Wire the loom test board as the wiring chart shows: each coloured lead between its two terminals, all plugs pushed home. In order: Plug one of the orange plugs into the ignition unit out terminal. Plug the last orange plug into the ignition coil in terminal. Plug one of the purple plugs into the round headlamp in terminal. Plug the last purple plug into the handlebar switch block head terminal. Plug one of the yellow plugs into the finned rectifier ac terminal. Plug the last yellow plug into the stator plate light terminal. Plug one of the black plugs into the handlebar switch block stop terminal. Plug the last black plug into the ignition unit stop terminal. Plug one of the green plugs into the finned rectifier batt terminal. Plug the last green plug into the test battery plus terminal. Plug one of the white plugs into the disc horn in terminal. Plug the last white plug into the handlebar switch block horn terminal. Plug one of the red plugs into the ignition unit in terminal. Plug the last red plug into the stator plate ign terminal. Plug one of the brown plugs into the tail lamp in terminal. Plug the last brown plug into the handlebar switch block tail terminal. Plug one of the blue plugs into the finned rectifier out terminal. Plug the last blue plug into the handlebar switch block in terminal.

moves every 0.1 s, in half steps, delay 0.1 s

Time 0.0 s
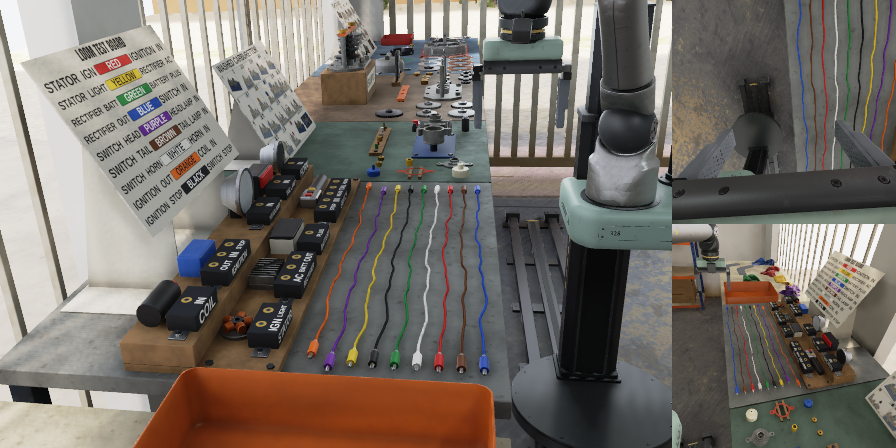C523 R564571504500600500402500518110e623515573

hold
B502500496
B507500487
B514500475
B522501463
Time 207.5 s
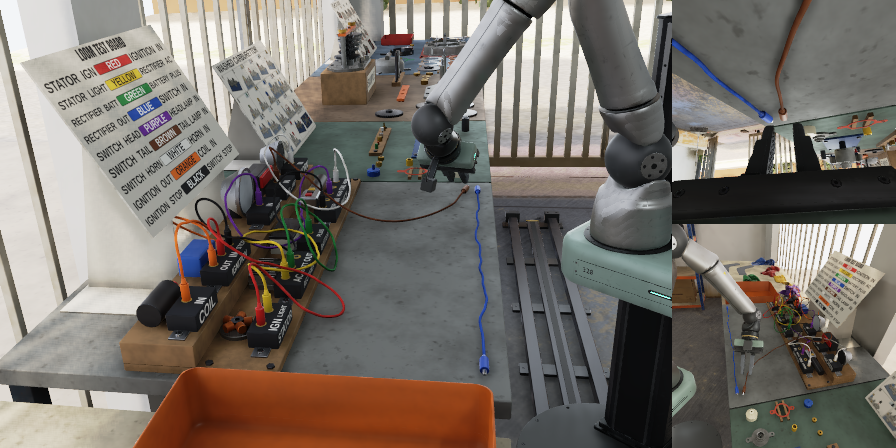C523 R557623592533567566410500545019e595513548

hold
R500500498
hold
R502502502
R508510517
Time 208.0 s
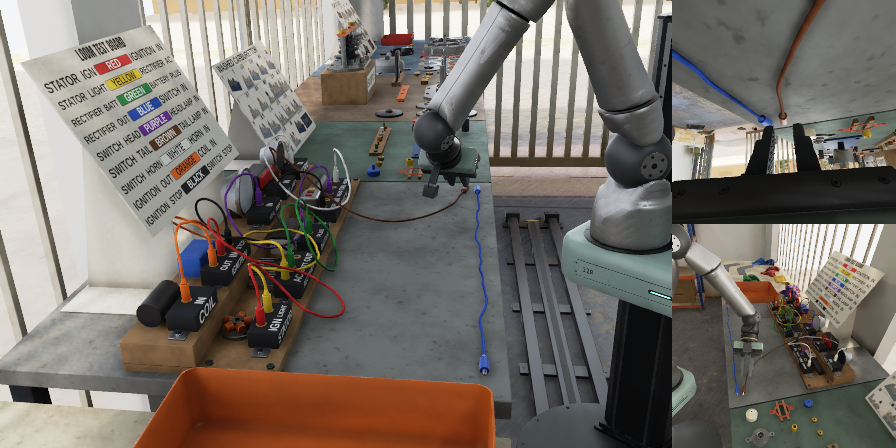C523 R557624592532567567410500544019e595514548

R515518532
R517522534
R515524530
R510522521
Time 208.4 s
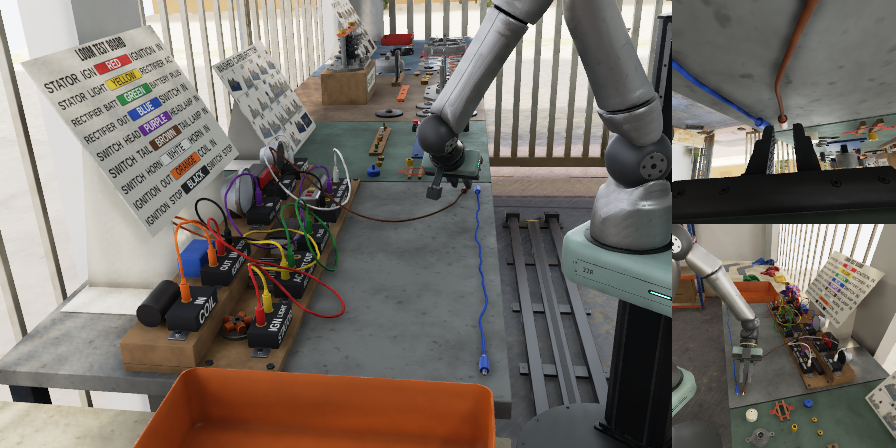C523 R560628598532567567410500544019e592515550

R507516515
R503508508
hold
hold
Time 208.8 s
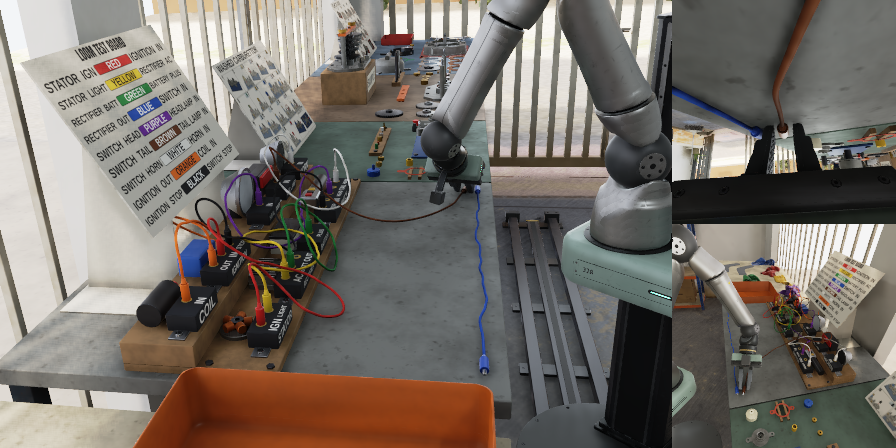C523 R562630601532567567410500544020e591515550

R500500500500500500481
hold
hold
hold
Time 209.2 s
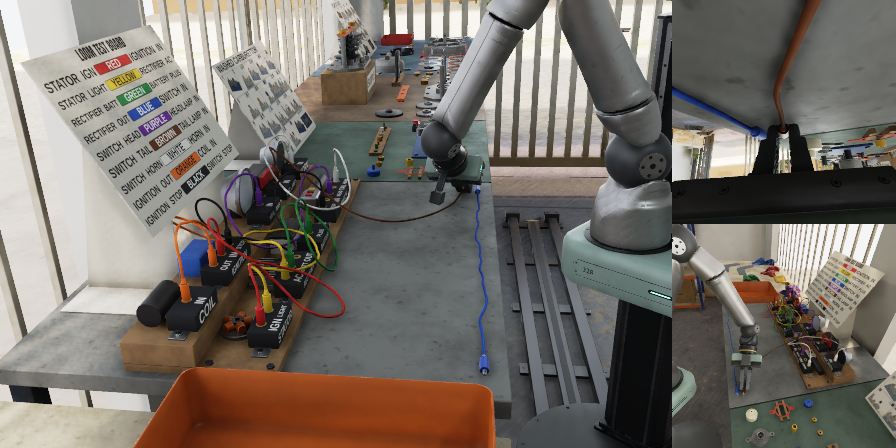C523 R562630601532567567410500544010e591515550

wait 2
R498482496492502503500
R495460491483506508500
R493442491477510512500
R487436489475514514500
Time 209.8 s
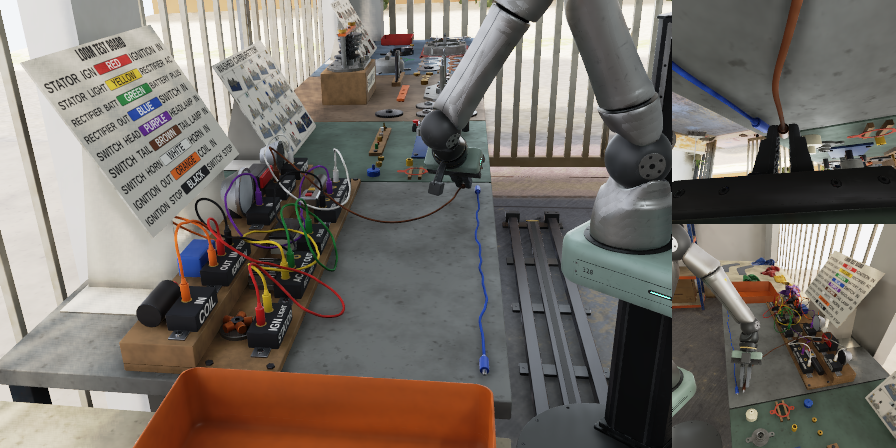C523 R561625600531574560411500546010e601511552

R485434489472516516500
R483438488472516518500
R481442492472516518500
R476446494474518518500
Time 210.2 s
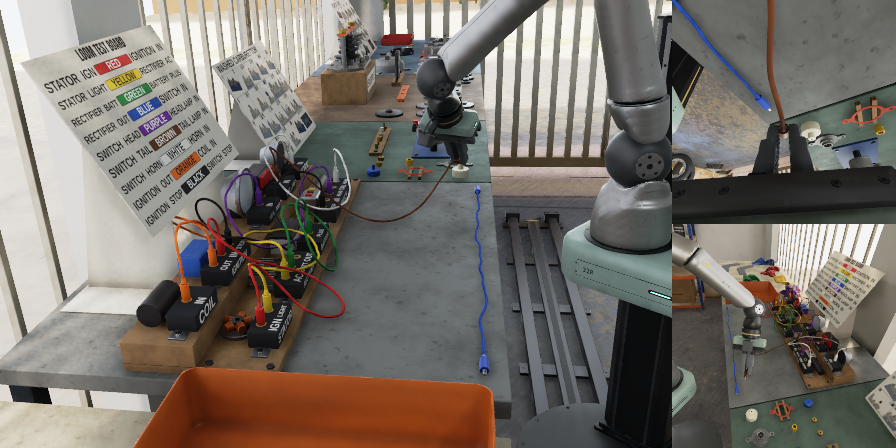C523 R557610597527588540417500556010e615507554

R474452496474520518500
R472456495476520518500
R470460499478520520500
R468466499478520522500
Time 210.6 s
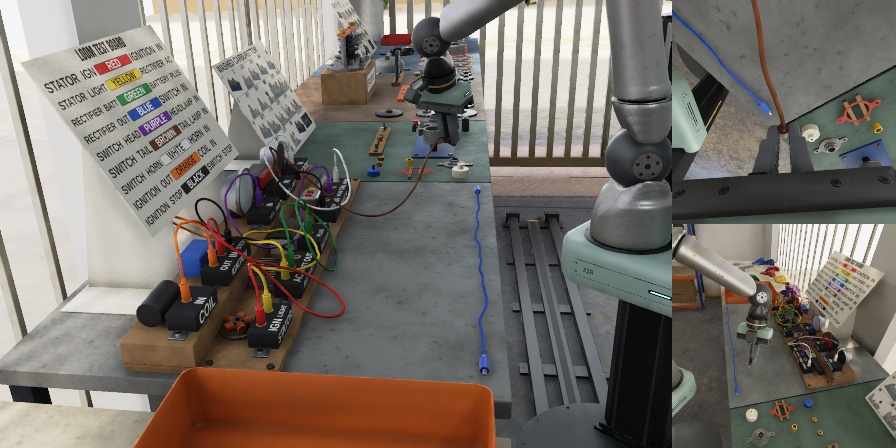C523 R551600596518597519427500568010e619507555

R464470501480522522500
R462474502482524520500
R460478502482524520500
R456480502484524523500
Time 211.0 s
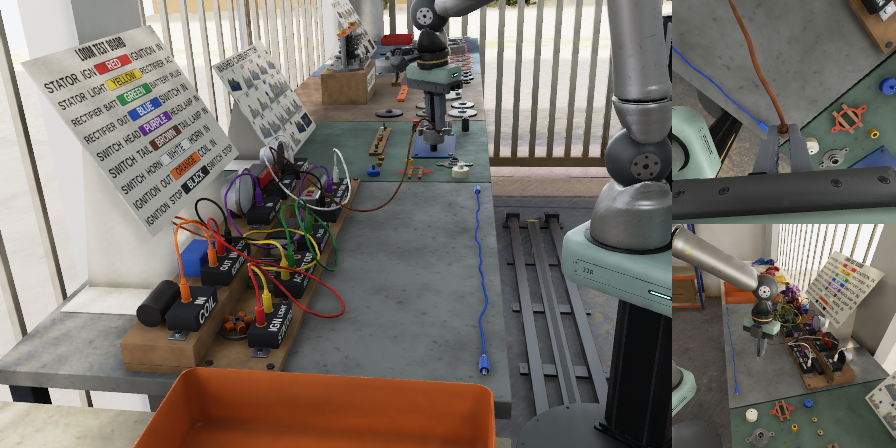C523 R543593596504600502440501580010e618507556

R454482502486524525500
R450484499488524525500
R446488497488526523500
R444490497488526523500
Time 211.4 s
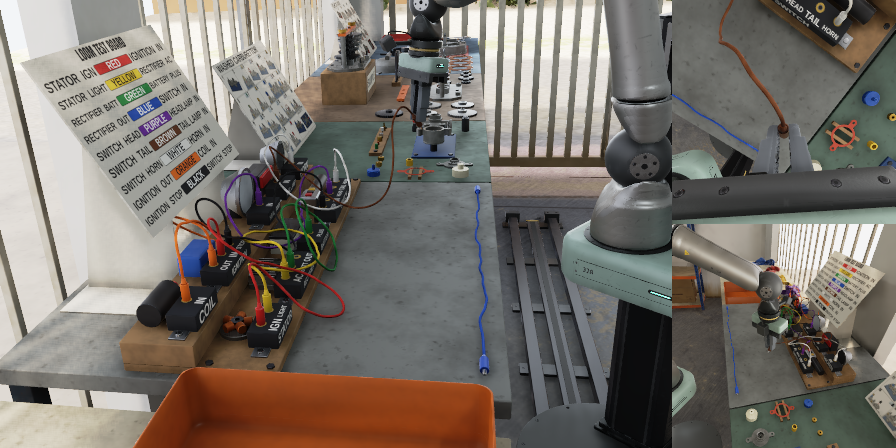C523 R533589596485599493456500590010e617507557

R440494496490526523500
R434498494492526525500
R428502493494528524500
R428506493496528524500
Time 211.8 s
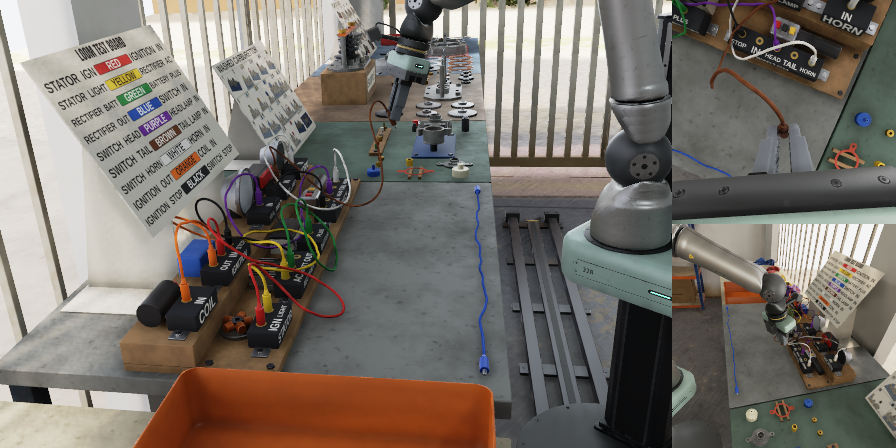C523 R519588596466593491475501597010e613508558

R425512491498528524500
R427518489498530522500
R430532492500530522500
R436542492502528522500
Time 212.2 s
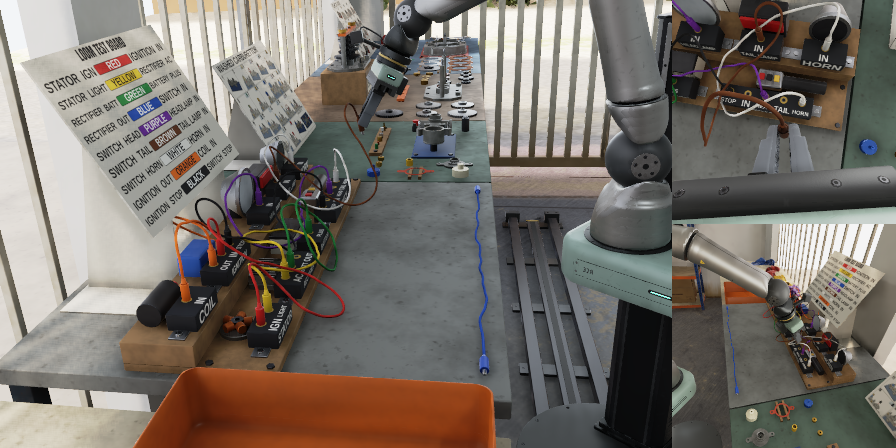C523 R502592594449586498497501600010e607509557

R448554493502528520500
R460564494502526518500
R474564496503520514500
R484558497503514510500
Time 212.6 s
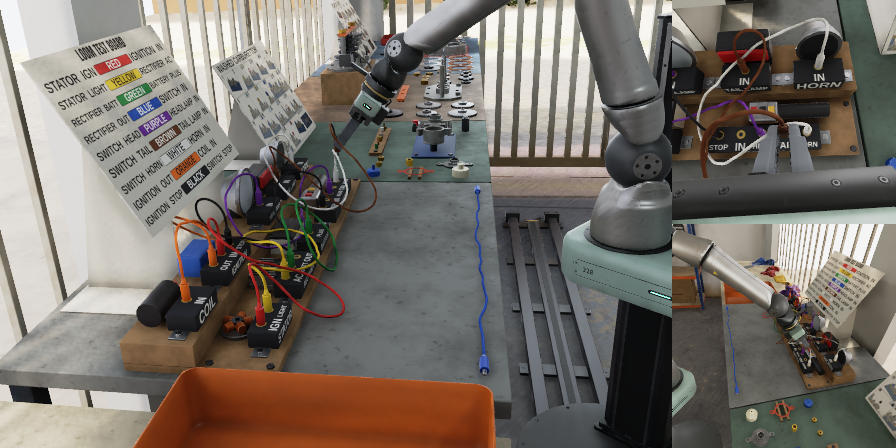C523 R491604593438578511518500598010e599512557

R494546499501510508500
R498536500502508504500
R500520500
hold
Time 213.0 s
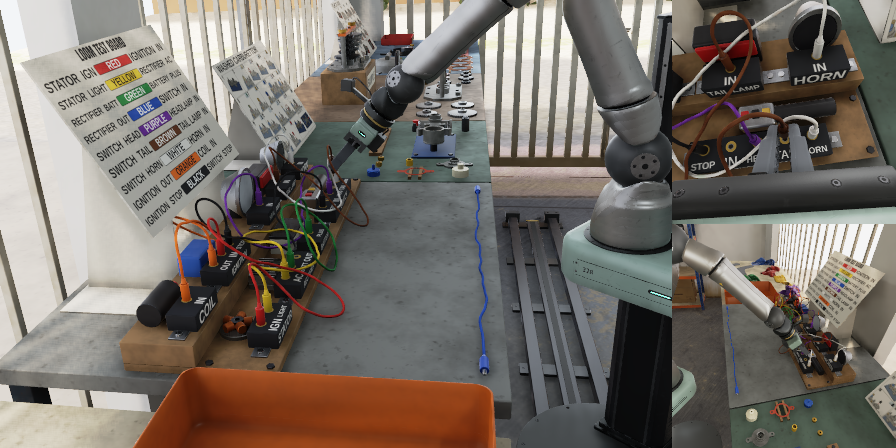C523 R490613592436575517525500597010e595514559

hold
hold
R500506500500500502500
R502514500
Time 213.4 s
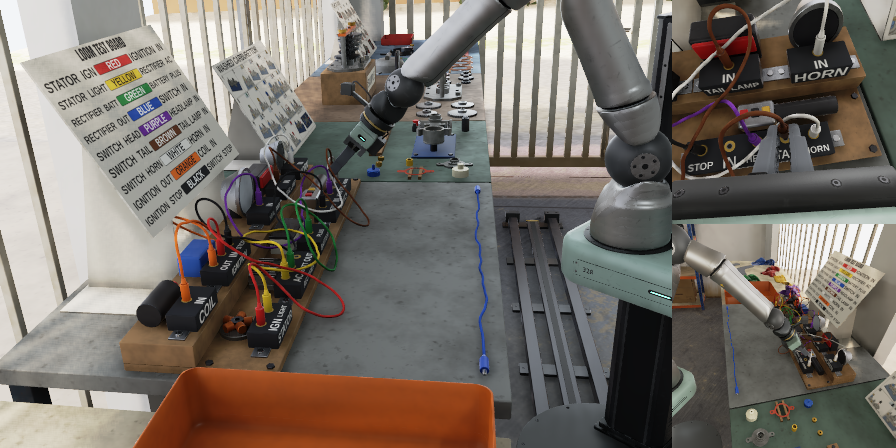C523 R490614593436575517525500597010e595514560

R500516500
R500514498
R500514498
R500512500
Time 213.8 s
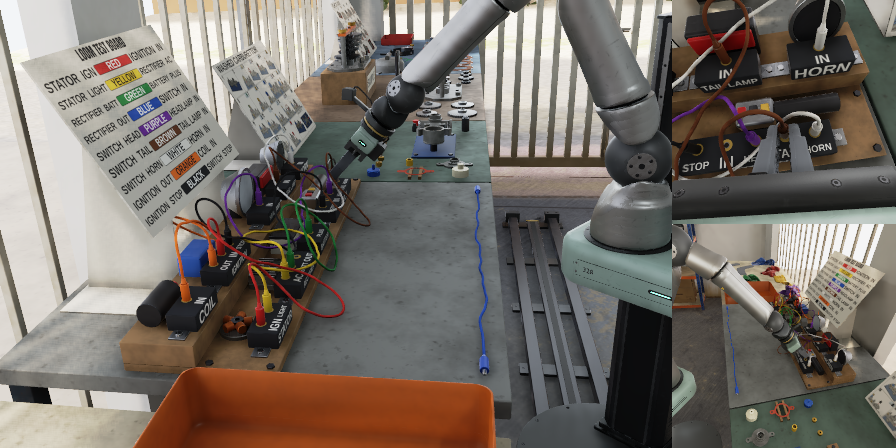C523 R490617593435574517525500597010e594515563

R500514500
R500518498
R500522498
R500524498
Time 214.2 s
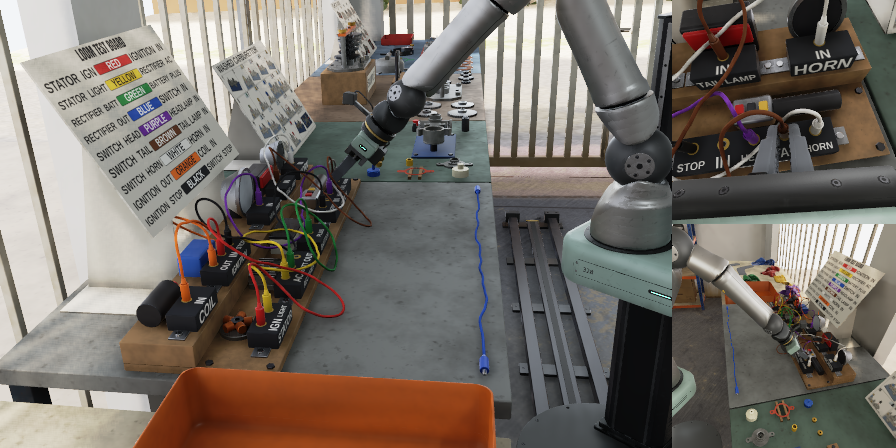C523 R490619593434573517525500597010e594515566

hold
R500516500
hold
hold
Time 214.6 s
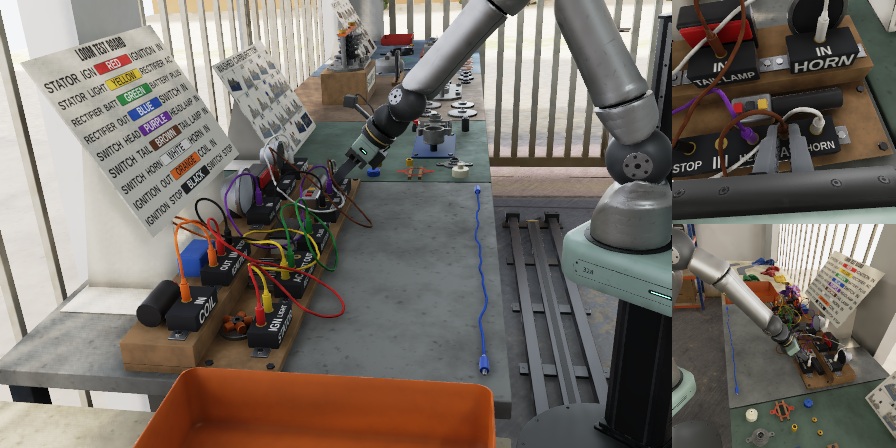C523 R490620593434573517525500597010e594516567

R500506498
R500498498
R500496498
hold
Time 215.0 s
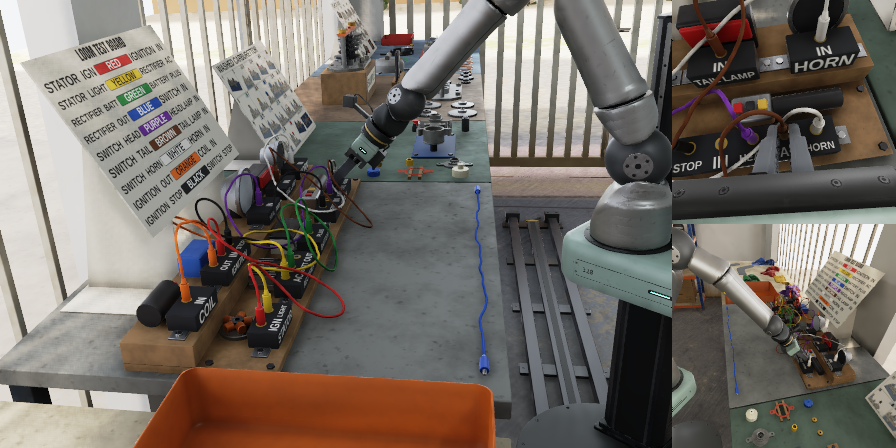C523 R490620593435574517525500597010e593516565

hold
R500496498500500500510
hold
hold
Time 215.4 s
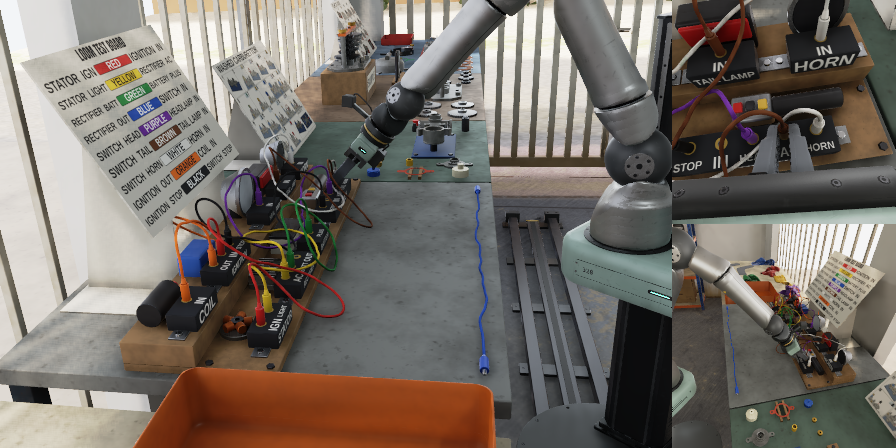C523 R490619592435574517525500597020e593515565

hold
hold
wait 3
R500502502
hold
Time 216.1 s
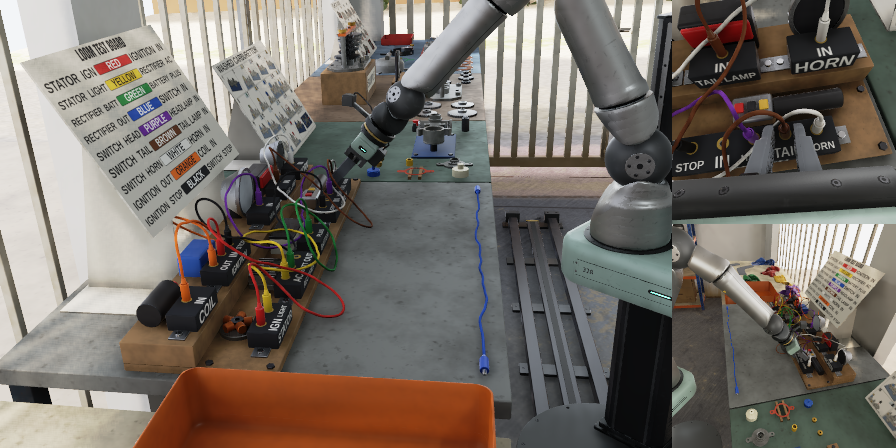C523 R490619593435574517525500597020e593515565

R500502500
hold
hold
R508478497498498496500
R516450496497496492500
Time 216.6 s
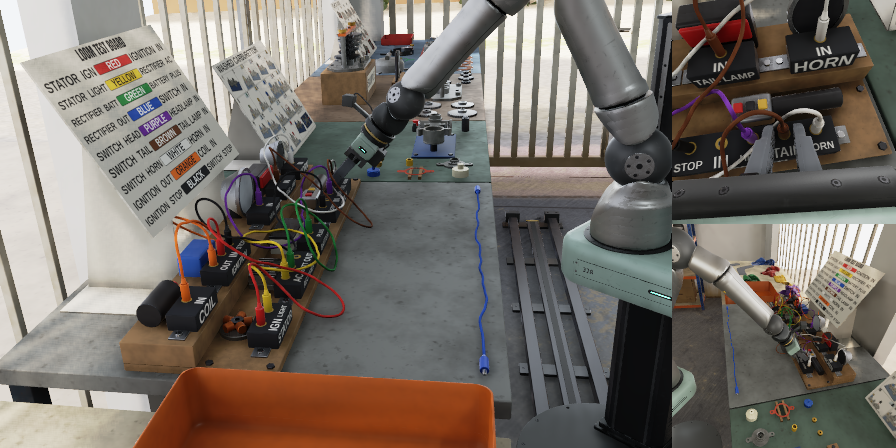C523 R490619593436575517525500597020e594515563

R523424492495492486500
R527416494496486480500
R529420495496482476500
R526430498496478474500
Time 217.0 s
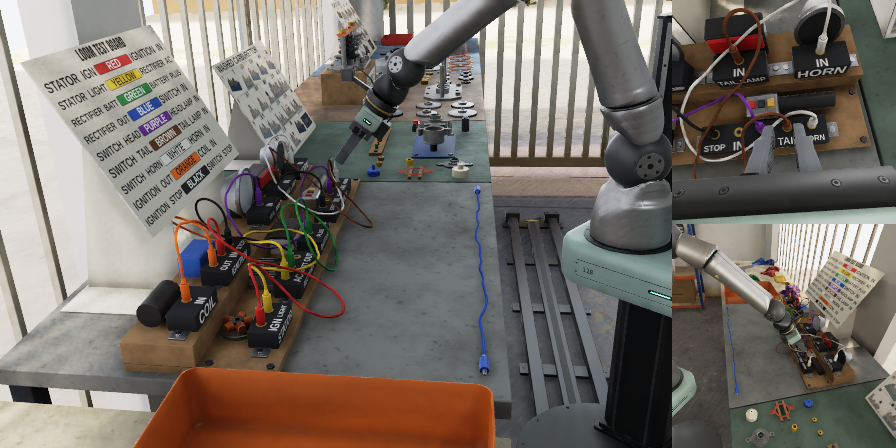C523 R496603591444582509516500599020e602511554

R522442500499476472500
R522454498501474472500
R528466497500474474500
R534476497500474474500
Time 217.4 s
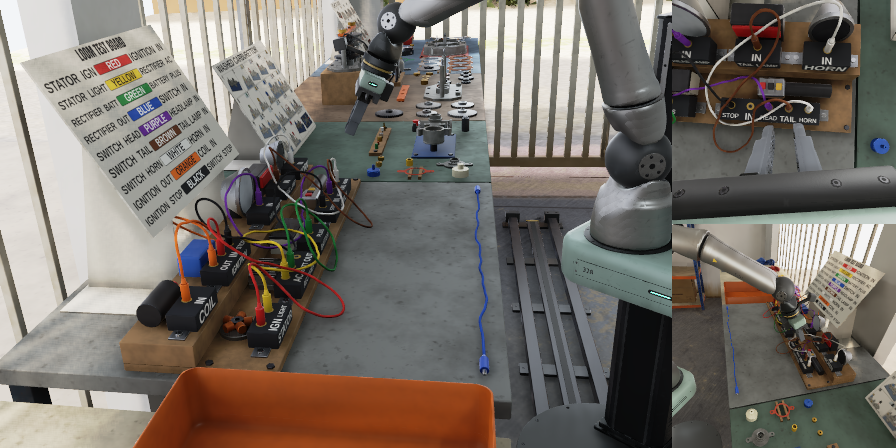C523 R501591590461592499498500600020e603511554

R538486498502474474500
R541494496504474474500
R547496496504474474500
R549500496506474474500
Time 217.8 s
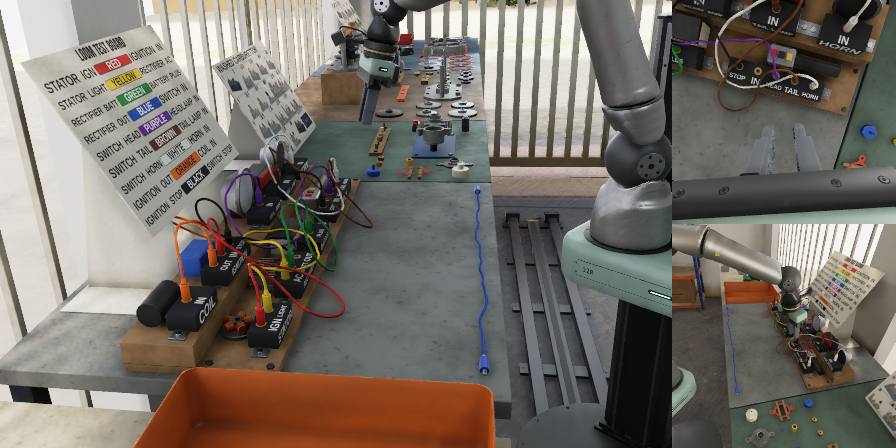C523 R510588589480598496478500598020e602511555

R551504497508474475500
R553506495508474477500
R555508495510474477500
R555510495512474477500
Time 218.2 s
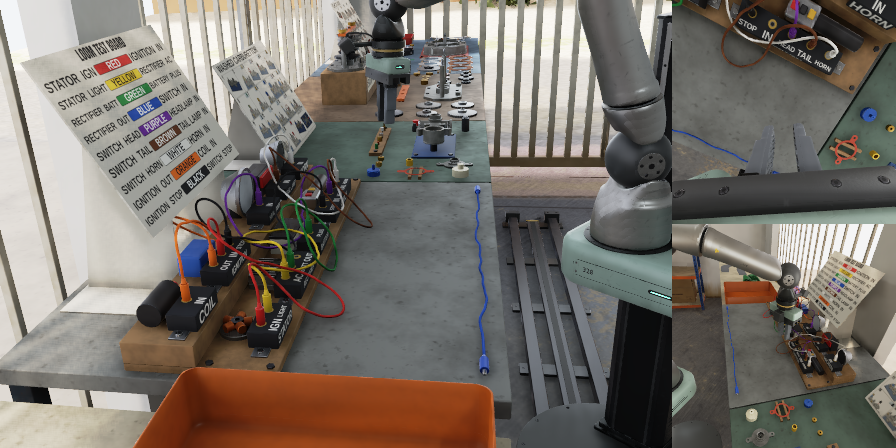C523 R522588588499600500459500591020e604510554

R557512495512474477500
R557514495512474477500
R559516495514474479500
R557518495516474479500
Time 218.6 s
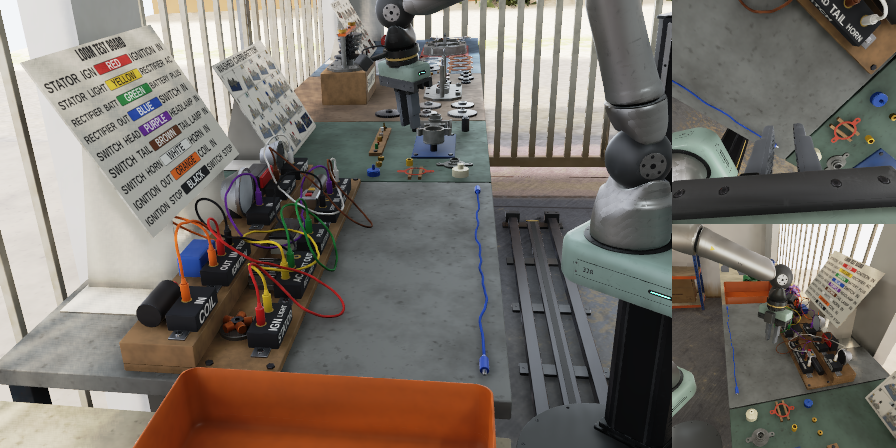C523 R534591587515598511441500581020e609509553

R557520495518474480500
R553524497518474482500
R552526499518474484500
R550528499520474484500
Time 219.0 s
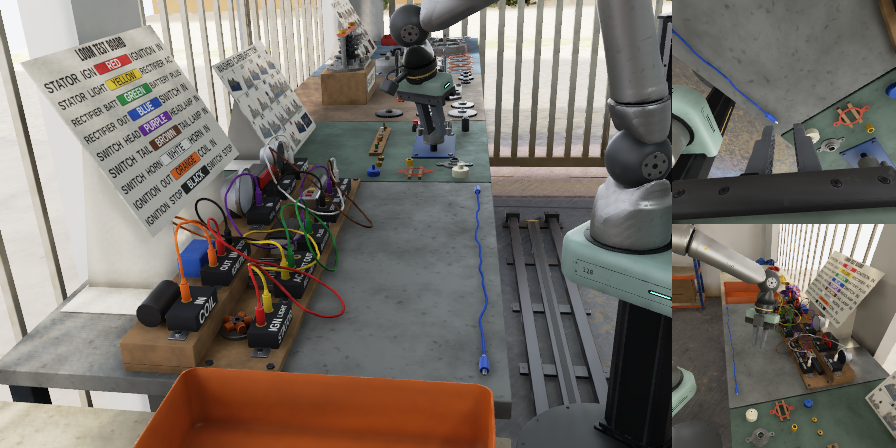C523 R547596587525593528426500568020e614508551

R548532498522474484500
R546536500521474486500
R542542502521474486500
R540546504521474488500
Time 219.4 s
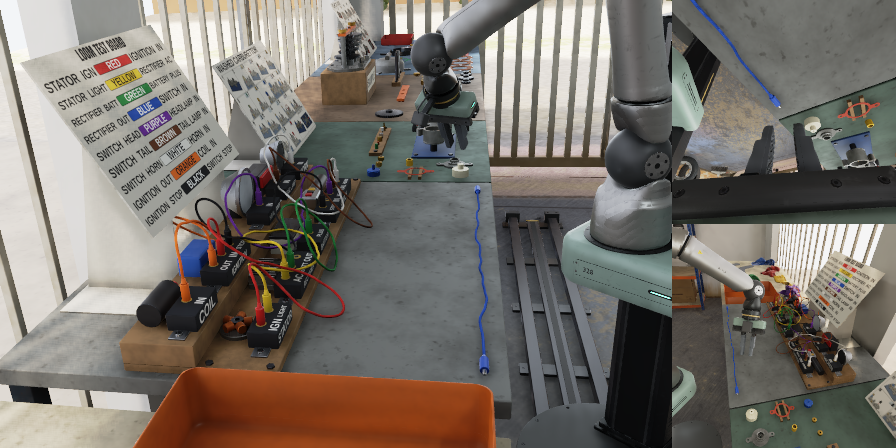C523 R557604587528584547414500551020e617507550

R534552505521476490500
R528554507519478492500
R518552506517482494500
R511548507514486495500
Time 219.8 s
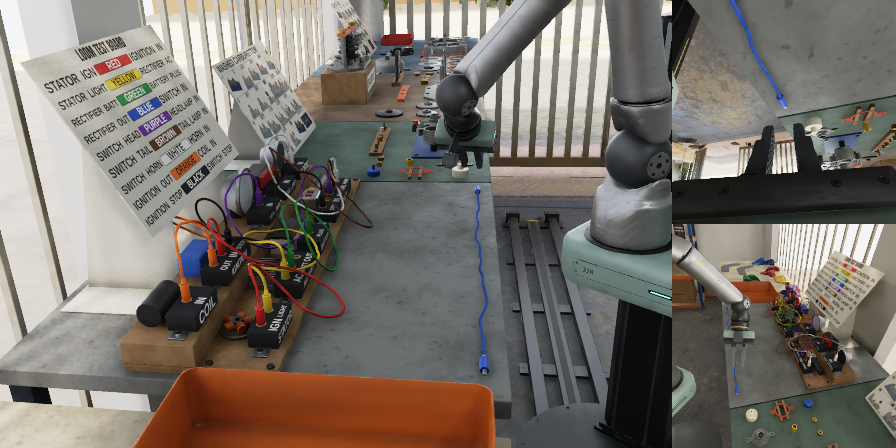C523 R564615588524573564406500535020e612508548

R505540507510488497500
R503532506506492497500
R504518504504496498500
hold
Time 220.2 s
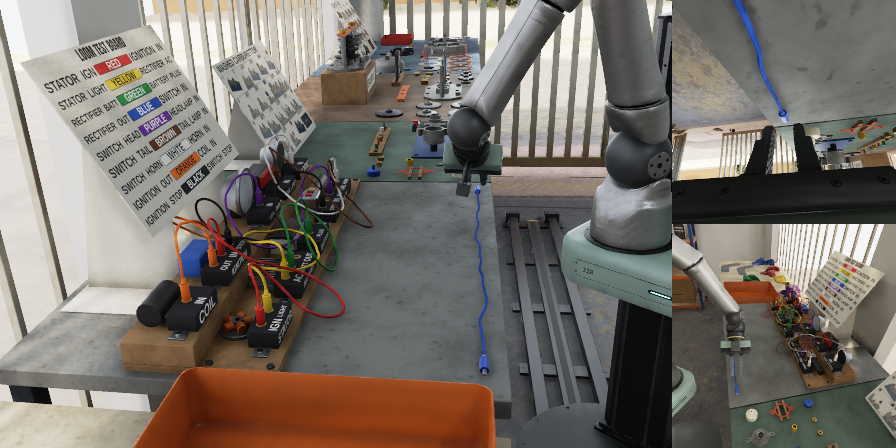C523 R565624589521567571404500527020e605510545

hold
hold
hold
hold
R500498500
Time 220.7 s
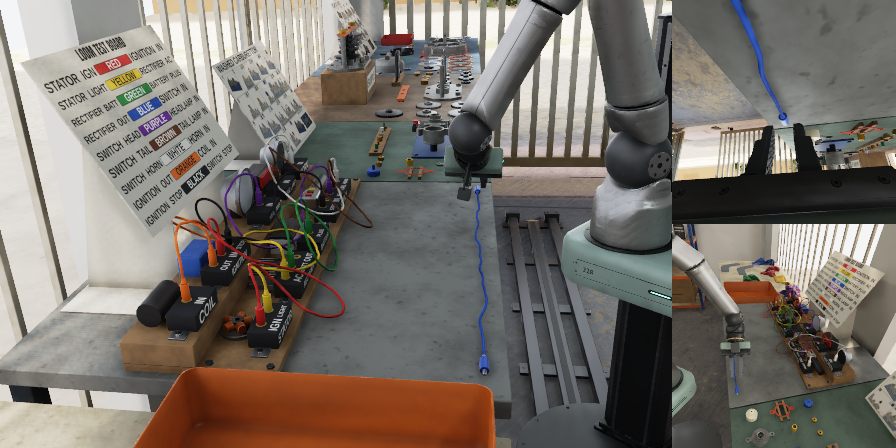C523 R565624589520567571404500527020e605510545

hold
hold
hold
R504508518
R509518535
